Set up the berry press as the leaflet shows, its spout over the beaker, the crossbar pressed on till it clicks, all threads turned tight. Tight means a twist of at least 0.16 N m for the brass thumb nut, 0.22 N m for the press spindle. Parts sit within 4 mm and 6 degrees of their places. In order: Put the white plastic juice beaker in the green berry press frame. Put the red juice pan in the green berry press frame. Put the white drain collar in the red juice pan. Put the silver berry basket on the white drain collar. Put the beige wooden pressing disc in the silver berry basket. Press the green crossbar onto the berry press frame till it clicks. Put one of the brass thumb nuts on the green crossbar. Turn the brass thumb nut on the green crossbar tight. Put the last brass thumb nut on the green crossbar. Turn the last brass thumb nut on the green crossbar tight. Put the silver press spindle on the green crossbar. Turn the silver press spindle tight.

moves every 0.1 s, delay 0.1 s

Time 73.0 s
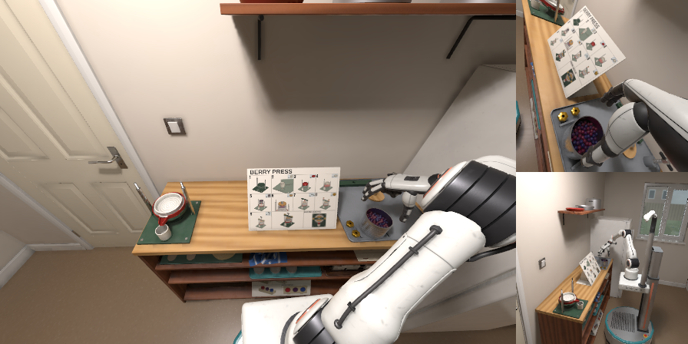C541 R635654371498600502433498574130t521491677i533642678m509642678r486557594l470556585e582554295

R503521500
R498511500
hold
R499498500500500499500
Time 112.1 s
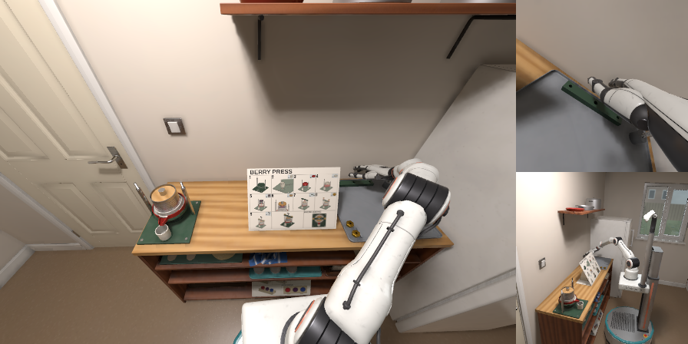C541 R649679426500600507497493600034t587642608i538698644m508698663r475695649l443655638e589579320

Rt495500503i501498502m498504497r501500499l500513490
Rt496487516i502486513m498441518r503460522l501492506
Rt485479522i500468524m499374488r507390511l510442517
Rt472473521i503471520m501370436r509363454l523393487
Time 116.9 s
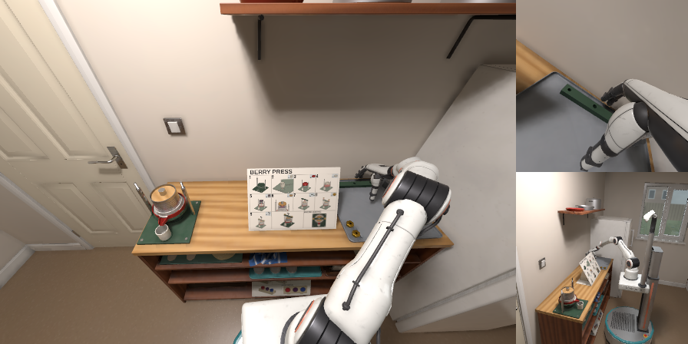C541 R648677427501600507497493600127t521491677i534641678m509639678r486557594l470556584e587578319

R497499503t500512500i500488500m500489500
R498499503t500511500i500488500m500488500
R498499503501499500500t500511500i500489500m500488500
R498498503t500512500i500488500m500488500
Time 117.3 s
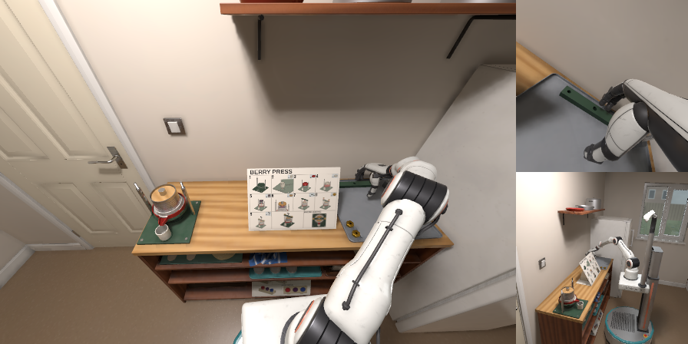C541 R647677429500600508496492600097t522506677i534625678m509624678r486557594l470556584e587579320

R498499502t500511500i500488500m500488500
R497499502501500500500t500510500i500488500m500488500
R497499502t500510500i500488500m500488500
R498499503t500510500i500488500m500488500
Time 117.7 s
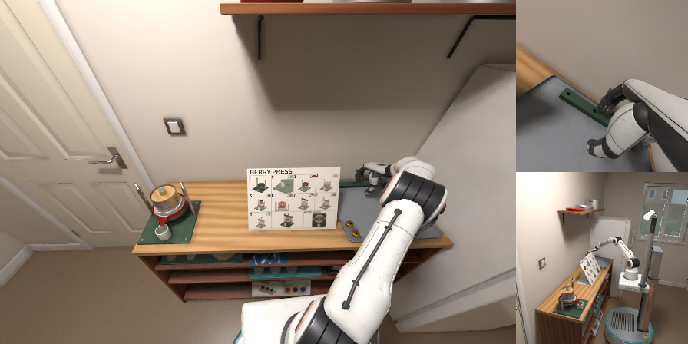C541 R646677430500600509496491600068t522519677i534609678m509609678r486557594l470556584e587579320

R498499503501500500500t500510500i500489500m500489500
R497499502t500510500i500494500m500495500
R497498502t500500499i500499500m500499500
R497498503501500500500t501512498i499492499m500493498r500501498l501500499
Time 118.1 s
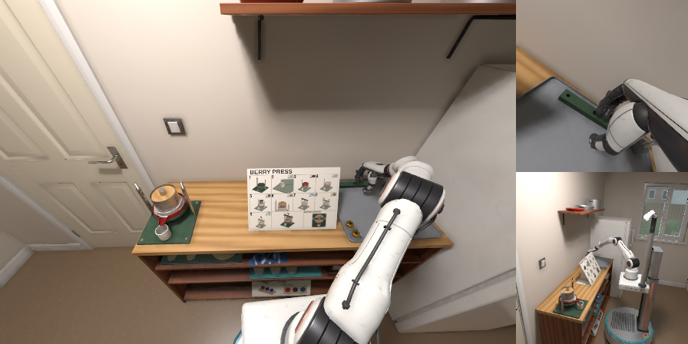C541 R645677432500600510496490599048t522530677i534600678m509600678r486557594l470556584e587580321

R497499503t500502500i500498500m500499500r499500500l501500500
R498499503501499500500t499503500
R498498503t499499501i501504500r500500501
R498498503501500499500i500502500
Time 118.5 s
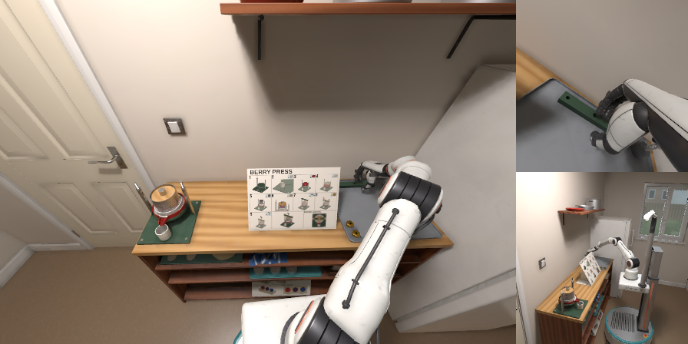C541 R645677434500599511495489599043t521534676i534598678m509598678r486557594l470556584e587581322

R497498503t500501500
R497499502501500500500t500501500
R498499502
R498499503501500500500
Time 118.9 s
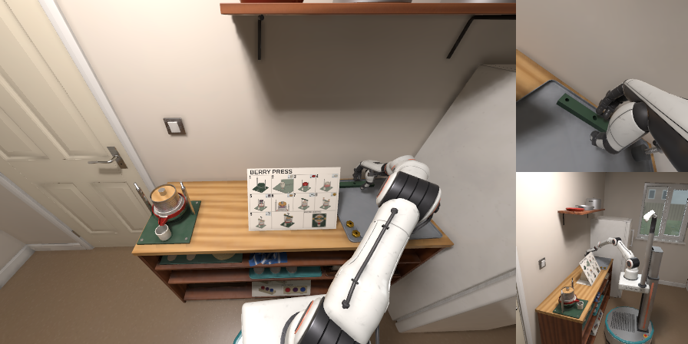C541 R644677435500599512495488599042t521535676i533599678m509598678r486557594l470556584e587581322

R497498503
R497499502501499500500
R498499502
R498499502501500500500
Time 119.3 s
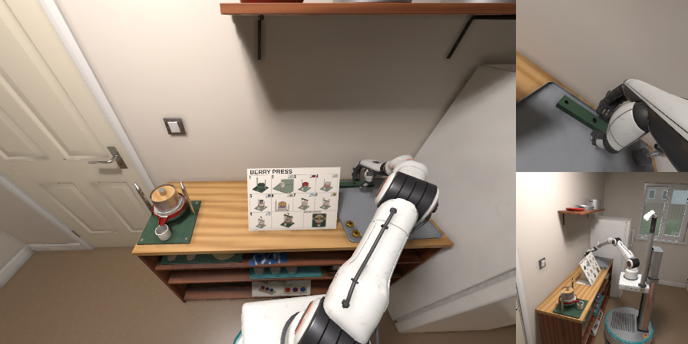C541 R643677437500599513494487599042t521535677i533599678m509598678r486557594l470556584e587582323

R497498503
R497498503501500500500
R498498503
R498499502
